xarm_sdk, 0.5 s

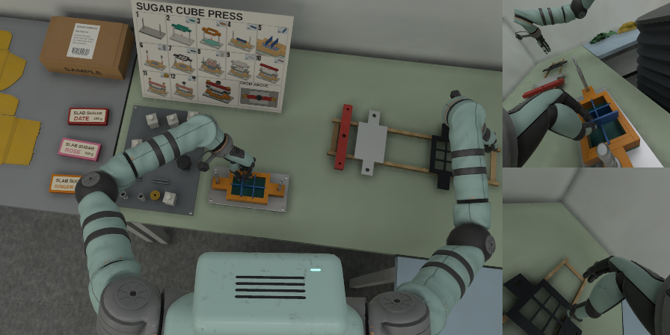R 514 -538 119, 0 0 -100, -15 -99 0, 54, tips 13 6 105, 18 72 106, 4 73 105. L 415 57 52, -40 -3 -91, -7 100 0, 0, tips 14 -32 104, 15 -43 105, 6 -38 52. Base. Camera 83 21 1234, 29 1 -96, 4 -100 0
right.set_servo_cartesian([513.9, -538.2, 118.8, -179.9, -0.1, -8.6])
right.set_gripper_position(567)
right.move_thumb(12.6, 6.2, 104.8)
right.move_index(17.5, 72.3, 105.6)
right.move_middle(3.7, 72.9, 105.2)
left.set_servo_cartesian([414.7, 57.2, 51.9, 179.8, -23.8, -175.7])
left.set_gripper_position(0)
left.move_thumb(13.6, -32.4, 103.5)
left.move_index(14.8, -43.1, 104.8)
left.move_middle(5.7, -37.8, 52.5)
base.move(0.0, 0.0, 0.0)

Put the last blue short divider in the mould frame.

right.set_servo_cartesian([514.0, -538.1, 118.8, -179.9, -0.1, -8.5])
right.set_gripper_position(566)
right.move_thumb(12.5, 5.9, 104.8)
right.move_index(17.5, 72.3, 105.7)
right.move_middle(3.7, 73.0, 105.2)
left.set_servo_cartesian([416.8, 57.2, 46.6, 179.2, -26.3, -175.0])
left.set_gripper_position(5)
left.move_thumb(15.9, -41.4, 100.5)
left.move_index(15.9, -34.0, 100.5)
left.move_middle(5.7, -37.8, 52.3)
base.move(0.2, -0.2, 0.0)
